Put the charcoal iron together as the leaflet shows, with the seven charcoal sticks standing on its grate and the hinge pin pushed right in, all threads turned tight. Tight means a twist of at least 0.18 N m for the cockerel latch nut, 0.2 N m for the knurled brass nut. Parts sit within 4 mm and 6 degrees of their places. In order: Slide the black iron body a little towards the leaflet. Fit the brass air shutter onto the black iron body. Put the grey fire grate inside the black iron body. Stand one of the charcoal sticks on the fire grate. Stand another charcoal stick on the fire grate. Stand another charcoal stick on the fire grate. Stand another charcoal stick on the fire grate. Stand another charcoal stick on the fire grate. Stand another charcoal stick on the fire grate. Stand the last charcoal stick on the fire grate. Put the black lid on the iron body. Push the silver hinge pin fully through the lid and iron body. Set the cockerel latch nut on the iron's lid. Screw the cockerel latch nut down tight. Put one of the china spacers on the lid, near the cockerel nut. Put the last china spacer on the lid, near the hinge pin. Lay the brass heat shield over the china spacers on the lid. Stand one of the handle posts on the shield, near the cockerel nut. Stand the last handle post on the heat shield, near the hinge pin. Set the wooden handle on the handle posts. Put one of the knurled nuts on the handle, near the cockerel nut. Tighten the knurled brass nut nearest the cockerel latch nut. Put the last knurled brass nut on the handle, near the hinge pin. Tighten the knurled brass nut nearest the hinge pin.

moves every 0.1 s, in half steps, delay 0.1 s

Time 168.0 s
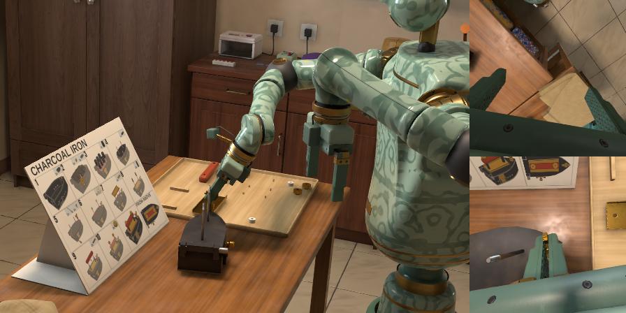C519 R494684699451587505511500599005e537618765 L547629591500600500528500404110e599594544

R516470501
R524480500
R526492499
R517498499
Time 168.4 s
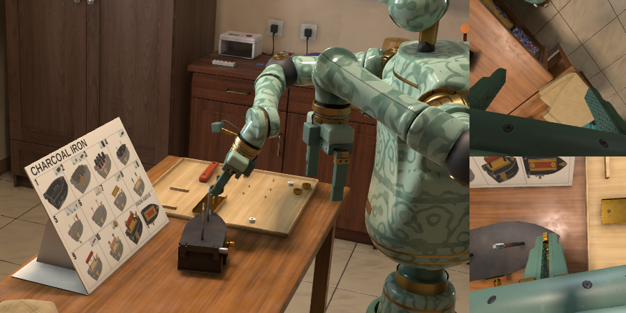C519 R497680699452587505511500599005e537616766 L547628591500600500528500404110e599594544

hold
hold
hold
R495502498
R484506499
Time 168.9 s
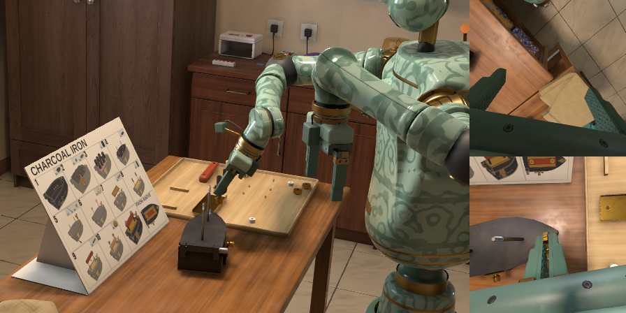C519 R499680699452587505511500599005e537615767 L547628591500600500528500404110e599593544

R476508500
R477506502
R485508501
R494510501
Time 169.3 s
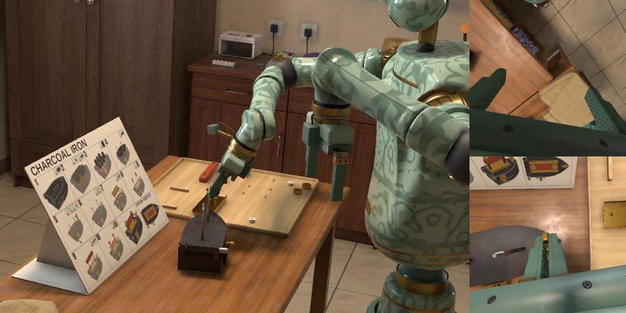C519 R494681699452588506511500599005e537617765 L547629591500600500528500404110e599594544

R500512500
R500510500
R500510500
R501510502
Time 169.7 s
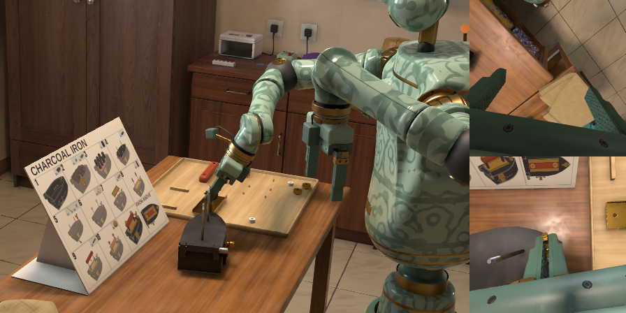C519 R493684699452587505511500599005e537618765 L547628591500600500528500404110e599594544

R503514501
R503518501
R501520502
R501522502
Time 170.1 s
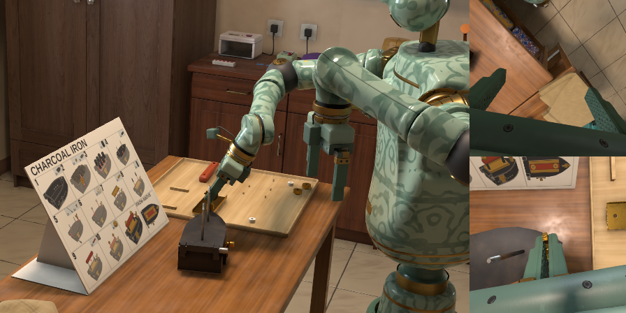C519 R494684699451587505511500599005e537619765 L547628591500600500528500404110e599593544

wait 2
R502508504
R504494503
R511480504
R517470503
